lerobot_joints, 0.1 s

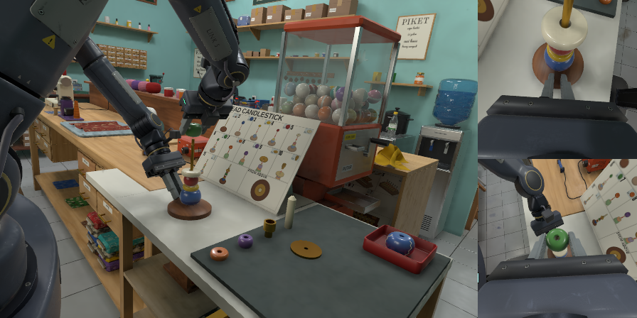R joints -29 39 -12 89 42 44 90, 515 85 226, 12 70 -70, 99 -17 0, 44. L joints 21 48 12 99 23 32 -111, 506 130 34, 14 -64 -76, -98 -21 0, 13. Torso joints 559. Base. Camera 103 -543 355, 66 71 -26, 75 -66 9
{"right_j1.pos": -29.2, "right_j2.pos": 39.2, "right_j3.pos": -11.8, "right_j4.pos": 89.2, "right_j5.pos": 42.0, "right_j6.pos": 43.8, "right_j7.pos": 90.5, "right_grip.pos": 40, "left_j1.pos": 20.7, "left_j2.pos": 47.8, "left_j3.pos": 12.5, "left_j4.pos": 98.9, "left_j5.pos": 22.8, "left_j6.pos": 32.2, "left_j7.pos": -111.2, "left_grip.pos": 12, "t1.pos": 558.7, "forward.pos": 0.0, "left.pos": 0.0, "turn_left.pos": 0.0}

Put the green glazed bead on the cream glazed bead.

{"right_j1.pos": -27.9, "right_j2.pos": 40.1, "right_j3.pos": -11.2, "right_j4.pos": 89.7, "right_j5.pos": 42.8, "right_j6.pos": 42.9, "right_j7.pos": 88.7, "right_grip.pos": 34, "left_j1.pos": 20.5, "left_j2.pos": 48.5, "left_j3.pos": 12.1, "left_j4.pos": 98.9, "left_j5.pos": 22.5, "left_j6.pos": 31.4, "left_j7.pos": -111.2, "left_grip.pos": 12, "t1.pos": 558.1, "forward.pos": 0.0, "left.pos": 0.1, "turn_left.pos": 0.0}
